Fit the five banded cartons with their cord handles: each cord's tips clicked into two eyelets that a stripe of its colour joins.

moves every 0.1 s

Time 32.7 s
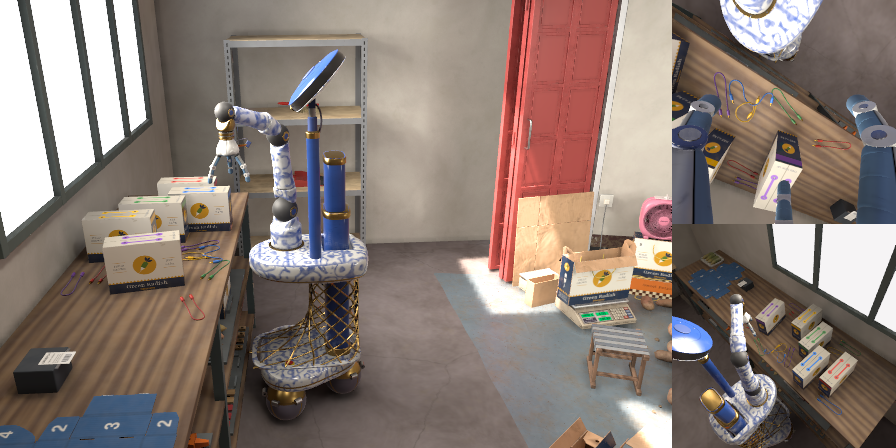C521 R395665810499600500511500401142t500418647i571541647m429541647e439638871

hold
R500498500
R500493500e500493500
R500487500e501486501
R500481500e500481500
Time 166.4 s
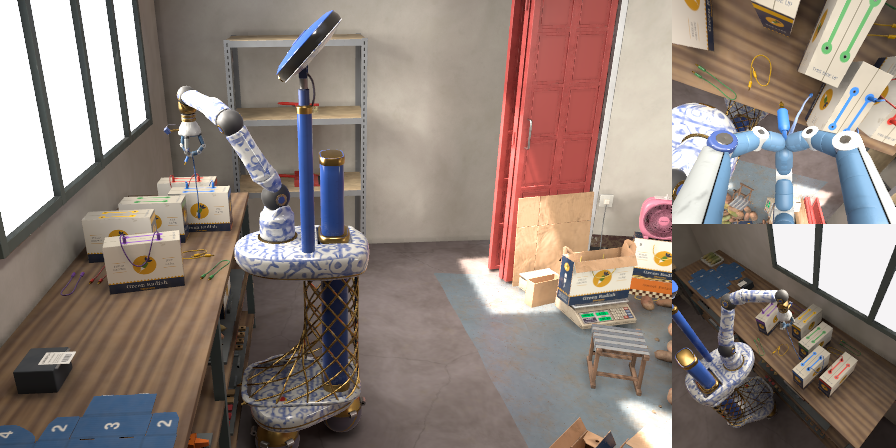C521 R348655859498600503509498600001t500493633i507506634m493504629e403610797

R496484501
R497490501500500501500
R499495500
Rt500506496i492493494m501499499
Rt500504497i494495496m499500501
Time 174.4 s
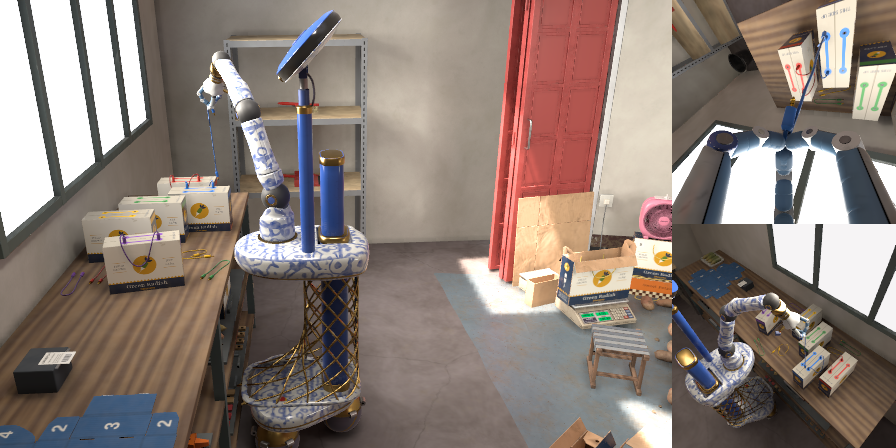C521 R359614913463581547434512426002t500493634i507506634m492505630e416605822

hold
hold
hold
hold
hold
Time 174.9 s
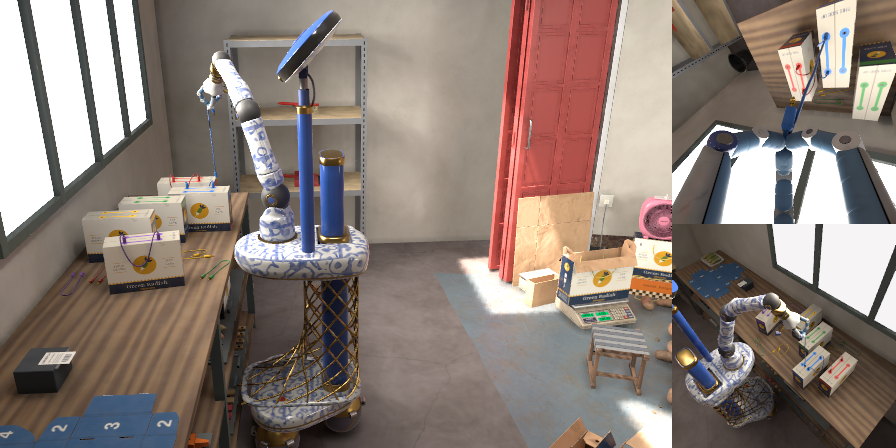C521 R359614913463581547434512426002t500493634i507506634m492505630e416605822

hold
hold
hold
hold
hold
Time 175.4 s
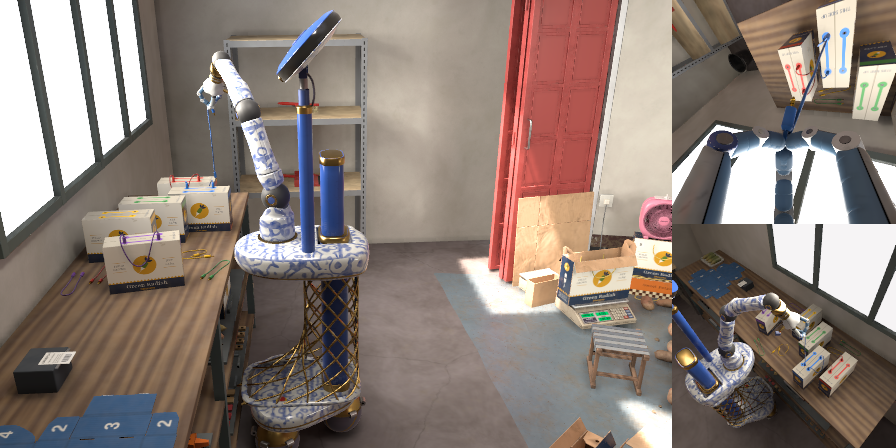C521 R359614913463581547434512426002t500493634i507506634m492505630e416605822

hold
hold
hold
hold
hold
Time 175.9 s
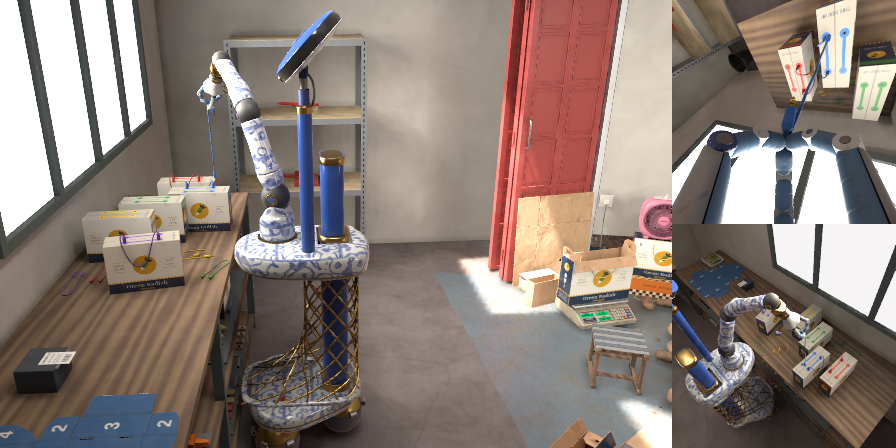C521 R359614913463581547434512426002t500493634i507506634m492505630e416605822

hold
hold
hold
R498502500
R495506499500499499500e495501497
R491511499500498499500
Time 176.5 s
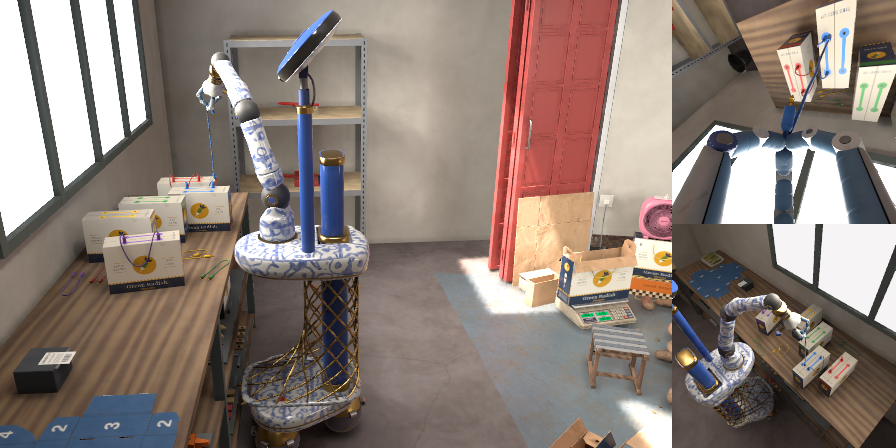C521 R358615913463581546434513426002t500493634i507506634m492505630e415605822

R486515498499498499500
R483520498498497498500
R480525497498496498500
R478529497498496498500
R478531496497496497500
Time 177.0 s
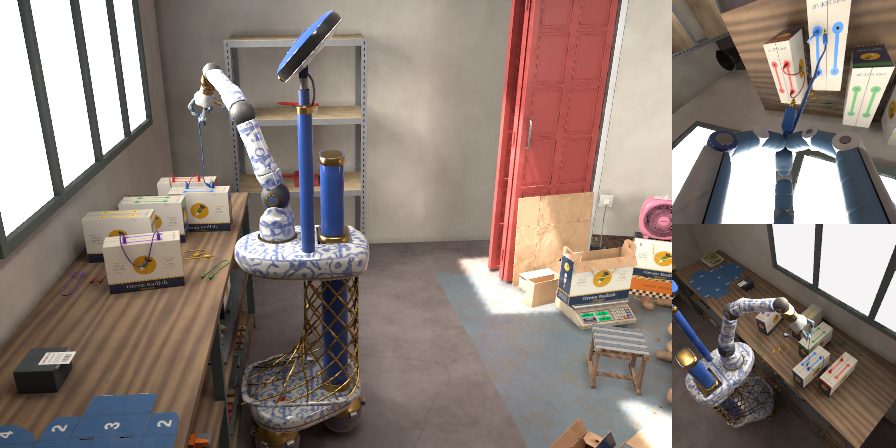C521 R347629911464584541440512421002t500493634i507506634m492505630e411606821

R479534495496496495500
R481538493494496494500
R484541491493496494500
R486545489492496493500
R486546486491496492500e480511503
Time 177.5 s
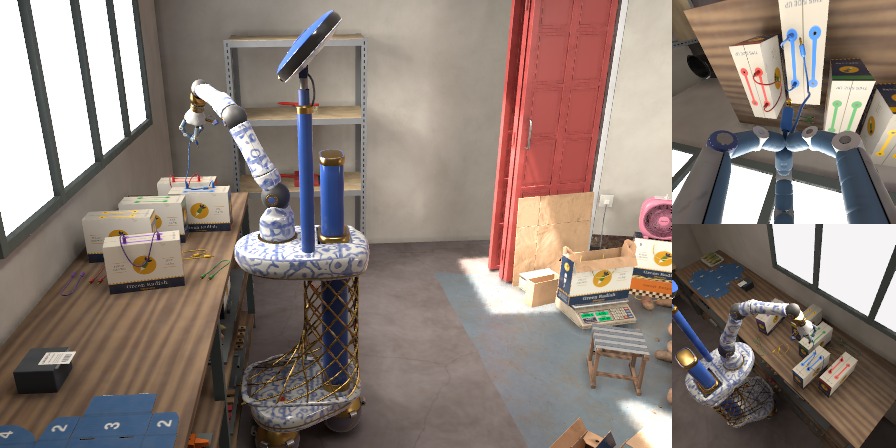C521 R338652906472592527447509415002t500493634i507506634m492505630e402610824

R486546483491496492500e480512502
R487545482491495494500e484510502
R488543482491495496500e486509502
R486540486492496498500i493494495
R483537492492497499500i494495496
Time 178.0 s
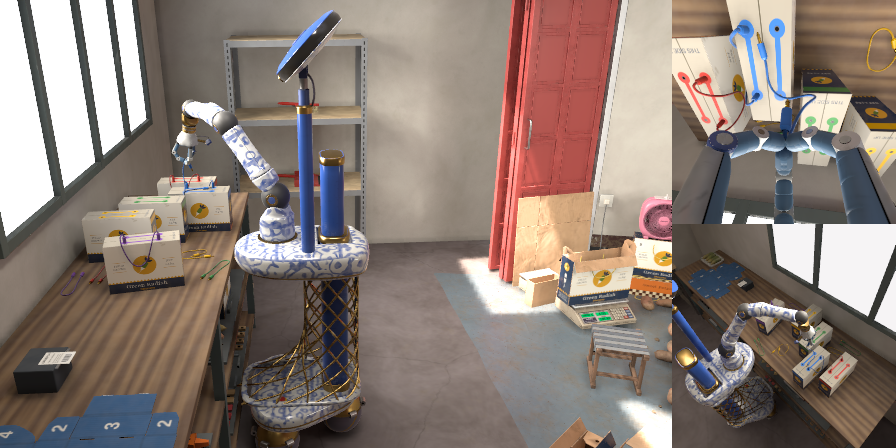C521 R330676897479597510455499411002t500493634i507506634m492505630e393616825

R482534501493499500500
R482530508494501502500
R484523512495502502500
R486517513497502502500t500505496i493494495m501499500
R490512510498502502500t500505497i494495496m500500501
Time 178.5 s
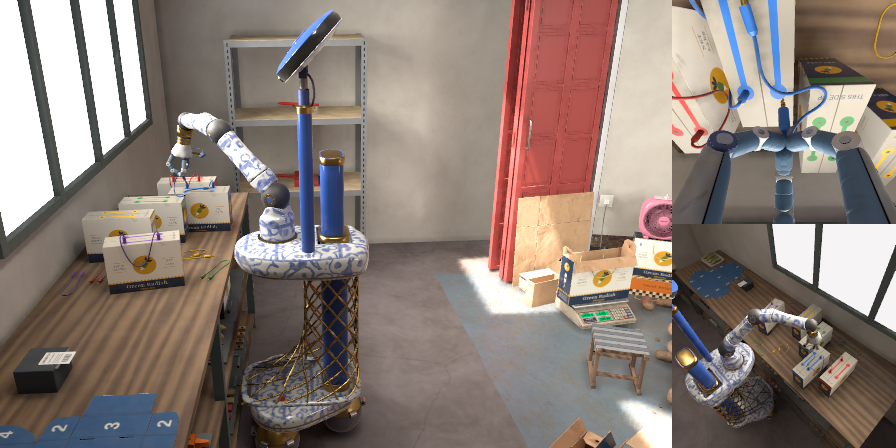C521 R321690902477597501453489412002t500493634i507506634m492505630e385626835

R494507506
R498503503499501501500t500504497
hold
R500499500t500505497
hold
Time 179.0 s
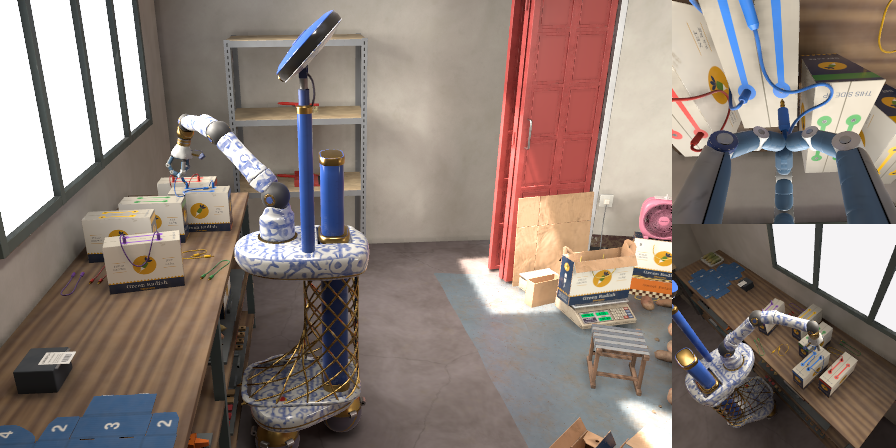C521 R320692903476597500452488413002t500493634i507506634m492505631e384628837

hold
hold
hold
hold
hold
R500497500
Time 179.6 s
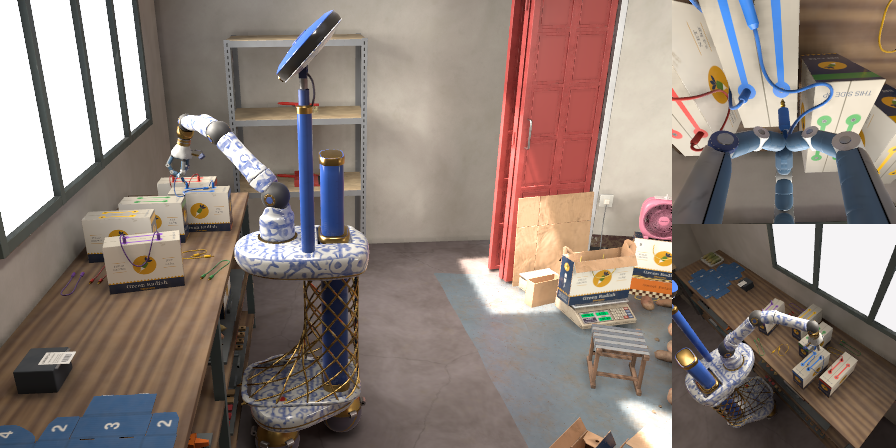C521 R320691903476597500452488413002t500493634i507506634m492505631e384628837

R500494500
R501488500501500500500
R503482499502500500500
R507474497504499500500
R511466495505499500500
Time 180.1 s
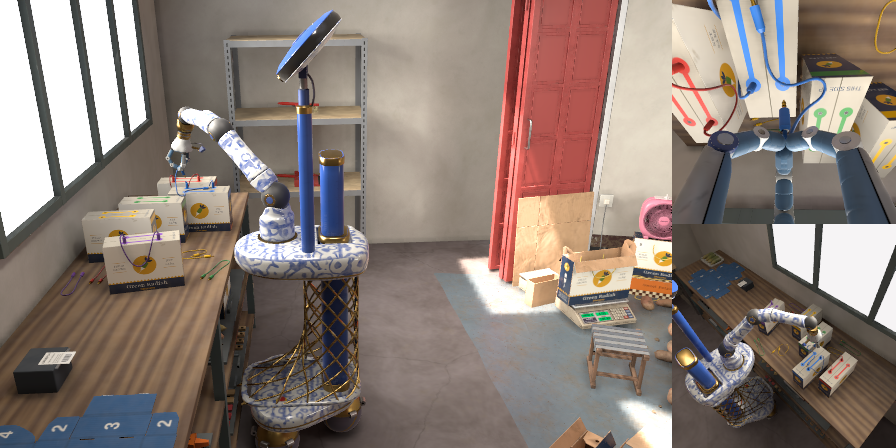C521 R322681902475597504453492412002t500493634i507506634m492505631e386625835

R515459493507499500500e514481480
R517456492509498500500
R517463490508498500500i493494495m501499499
R516475489505499500500t500505496
R511495488501500500500
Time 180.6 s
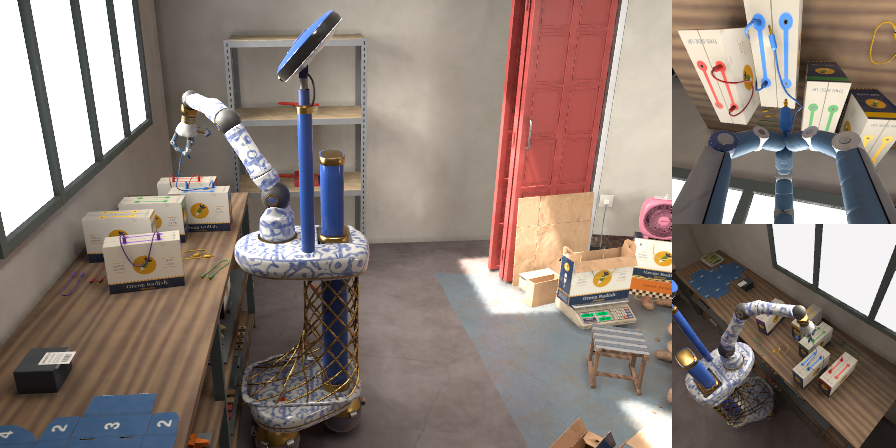C521 R331663897474595515455502411001t500493634i507506634m492505631e396614824

R506513486497501501500
R503528485492501502500
R500537486490501502500
R496537493491501502500
R492533501493501502500
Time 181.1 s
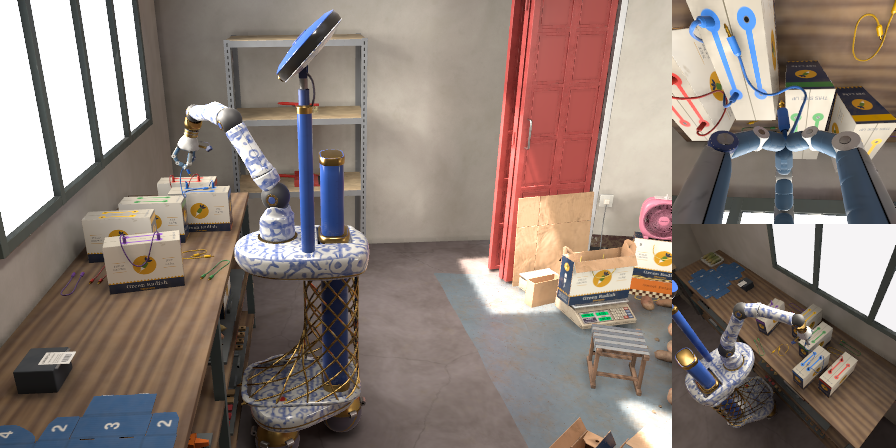C521 R331680891471596503453488412001t500493634i507506634m492505631e398613823

R487527512496501501500t500506496i492493494m502499499e480516514
R484522521m501499499e476521518
R484517523t500505497i494494496m499500500e480521519
R486513520500500501500t500505496i493494495m501500500
R490509514t500506496i492493494m501499499
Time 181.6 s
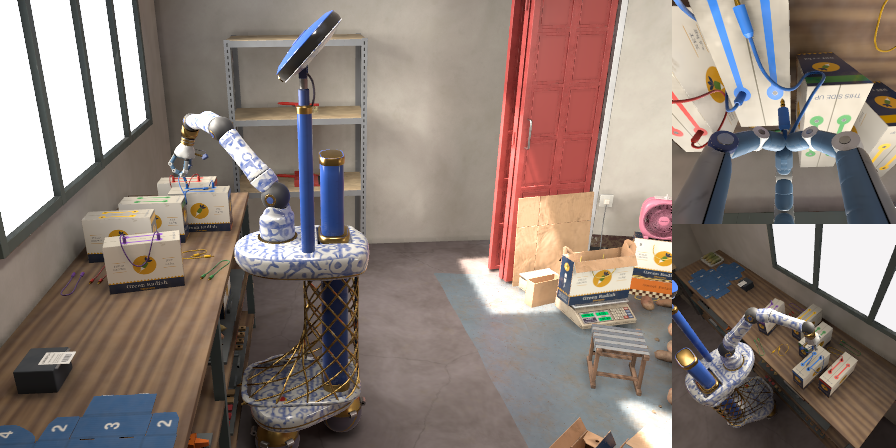C521 R323690901471596500453485413001t500493634i507506635m492505631e387623833

R493506509t500506495i491493493m502498498
R497502504t500505496i494494495m500499500
hold
hold
hold
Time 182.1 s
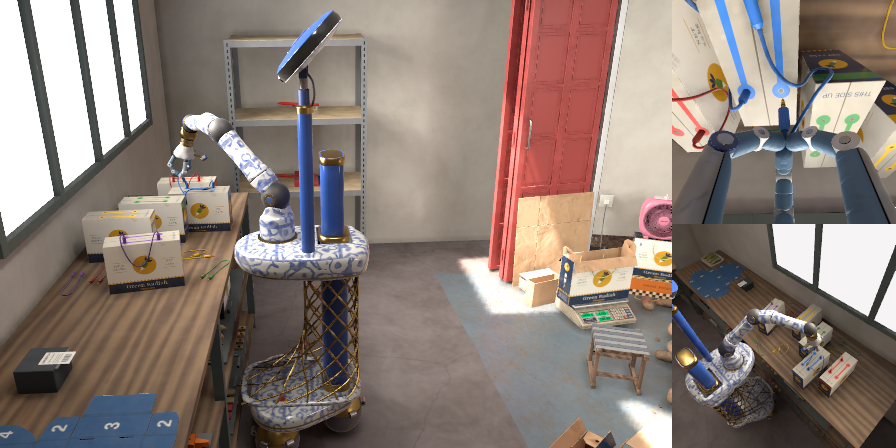C521 R322691903470595500453485413001t500493634i507506635m492505631e386625835

hold
hold
hold
hold
hold
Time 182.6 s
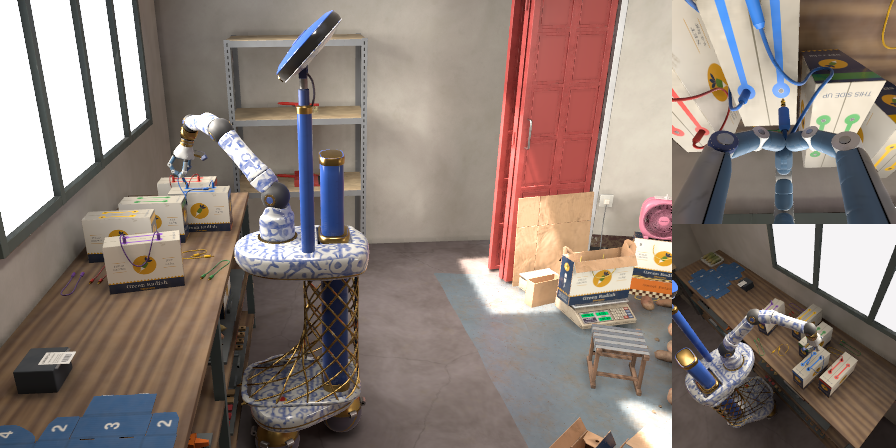C521 R322691903470595500453485413001t500493634i507506635m492505631e386625835

hold
hold
hold
hold
hold
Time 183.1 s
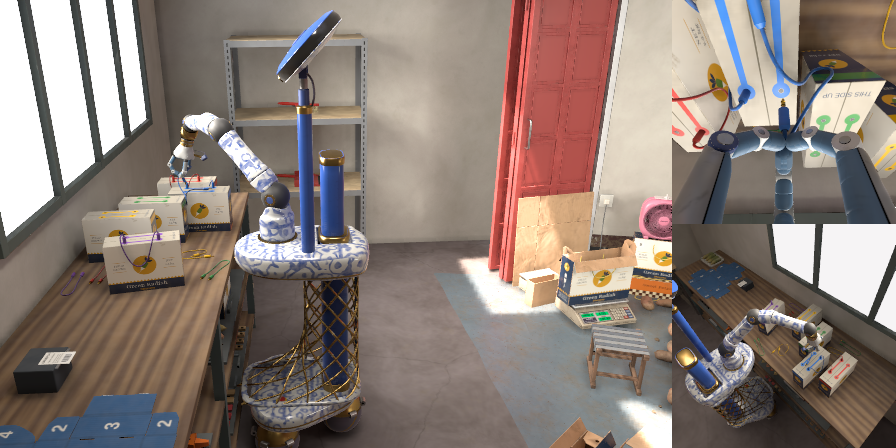C521 R322691903470595500453485413001t500493634i507506635m492505631e386625835

hold
hold
R499504501
R498509501
R498514502
